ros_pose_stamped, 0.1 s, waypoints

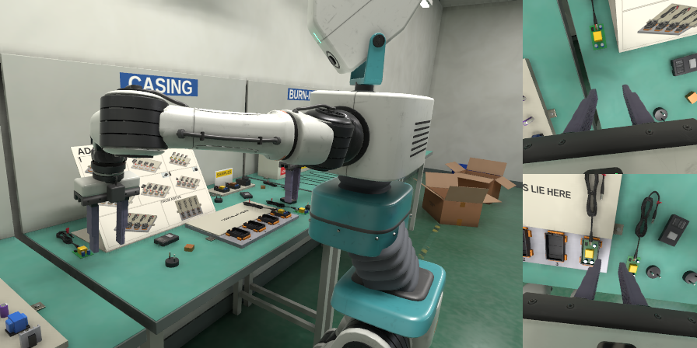R 374 -236 870, 0 0 -100, 1 -100 0, 35. L 509 391 870, 14 -1 -99, -8 -100 0, 51. Base. Camera -201 782 1227, 56 -80 -23, -81 -58 5
right_pose: {position: {x: 0.3741, y: -0.2357, z: 0.8704}, orientation: {x: -1.000, y: -0.003, z: 0.000, w: 0.002}}
right_gripper: {position: 0.0350}
left_pose: {position: {x: 0.5087, y: 0.3909, z: 0.8699}, orientation: {x: 0.997, y: -0.038, z: 0.070, w: 0.002}}
left_gripper: {position: 0.0511}
base: {forward: 0.0000, left: 0.0000, turn_left: 0.000}

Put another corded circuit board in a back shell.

right_pose: {position: {x: 0.3604, y: -0.2864, z: 0.8637}, orientation: {x: -1.000, y: 0.001, z: 0.000, w: 0.000}}
left_pose: {position: {x: 0.5086, y: 0.3909, z: 0.8697}, orientation: {x: 0.997, y: -0.038, z: 0.070, w: 0.002}}
base: {forward: -0.0003, left: -0.0001, turn_left: 0.000}
